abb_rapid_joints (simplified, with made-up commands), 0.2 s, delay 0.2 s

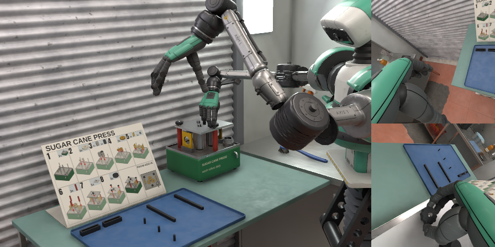R joints 67 67 -60 46 114 -96 -99, 446 -530 227, 1 -1 -100, 22 98 -1, 25, tips 14 25 124, 24 67 125, 6 64 124, -10 40 65, -21 39 59. L joints 88 41 -44 95 62 -109 38, 507 209 525, 0 0 -100, -100 0 0, 96, tips 15 12 123, 21 -106 124, 4 -106 125, -13 -107 122, -28 -104 102. Torso joints 447. Base. Camera 403 1315 739, 8 -96 -26, -100 -8 -4
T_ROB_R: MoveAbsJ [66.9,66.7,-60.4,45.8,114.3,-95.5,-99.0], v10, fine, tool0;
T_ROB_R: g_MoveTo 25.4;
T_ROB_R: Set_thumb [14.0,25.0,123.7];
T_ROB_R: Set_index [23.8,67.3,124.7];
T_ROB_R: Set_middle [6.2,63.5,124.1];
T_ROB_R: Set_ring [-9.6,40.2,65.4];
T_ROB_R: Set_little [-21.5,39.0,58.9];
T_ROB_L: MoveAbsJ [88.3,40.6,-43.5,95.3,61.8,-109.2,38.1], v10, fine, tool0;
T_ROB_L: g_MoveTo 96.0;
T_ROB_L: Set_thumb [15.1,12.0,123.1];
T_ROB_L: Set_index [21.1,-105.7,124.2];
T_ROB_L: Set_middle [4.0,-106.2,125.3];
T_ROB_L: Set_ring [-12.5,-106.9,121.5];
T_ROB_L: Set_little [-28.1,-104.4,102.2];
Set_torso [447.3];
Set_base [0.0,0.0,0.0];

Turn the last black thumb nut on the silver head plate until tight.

T_ROB_R: MoveAbsJ [51.2,90.2,-59.5,82.2,116.1,-52.9,-45.2], v800, fine, tool0;
T_ROB_R: g_MoveTo 7.9;
T_ROB_R: Set_thumb [17.0,41.5,120.3];
T_ROB_R: Set_index [22.7,60.1,123.5];
T_ROB_R: Set_middle [6.2,57.3,122.0];
T_ROB_R: Set_ring [-9.5,39.9,61.2];
T_ROB_R: Set_little [-20.5,40.0,55.9];
T_ROB_L: MoveAbsJ [88.3,40.6,-43.5,95.1,61.8,-109.1,37.9], v10, fine, tool0;
Set_base [-0.1,0.0,0.0];
